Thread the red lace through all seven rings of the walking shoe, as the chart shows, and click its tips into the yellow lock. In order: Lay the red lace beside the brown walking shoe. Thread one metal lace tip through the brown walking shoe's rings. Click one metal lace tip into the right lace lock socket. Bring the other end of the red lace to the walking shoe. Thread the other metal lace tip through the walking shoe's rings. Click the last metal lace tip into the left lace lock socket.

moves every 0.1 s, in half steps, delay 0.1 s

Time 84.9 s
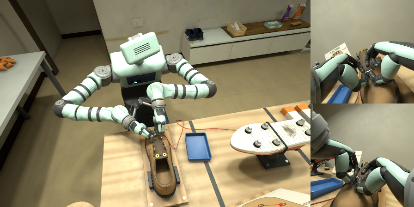C548 R489654340585548478514439422004t516528590i515553592m505537562e375647378 L492655341488583446463547580000t515468590i517457592m506464557e558649405

Rt496493502 L504498501496512515500
R504502501 L504498501496514517500
Rt495493502 L504498501496514517500e527514517
R503502503501500504500t495493501 L502500500497514518500
R503502503506502510500 L502498500497512518500
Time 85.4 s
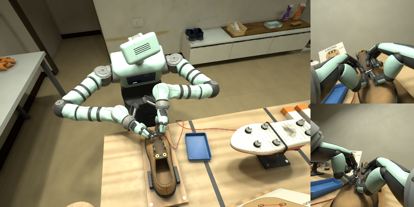C548 R489654339585548478514439422005t515527591i515553592m505537562e375647378 L492655341473579445465545582000t515468590i517457592m506464557e563652409

R501502502511502515500 L502498500497508512500
R499502504513502520500t496493502
R499500504513502520500t497493501
R499500504512502519500e513450505
R499498504507502512500
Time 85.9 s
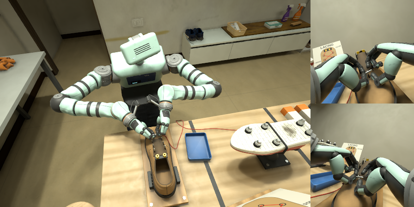C548 R489655340577562483521450416008t513524591i515553592m505537562e377636379 L492655340463576446466543584000t515469590i517457592m506464557e567655411

Rt499498500
Rt501501499
L499496504
Rt502502499
Rt502504500
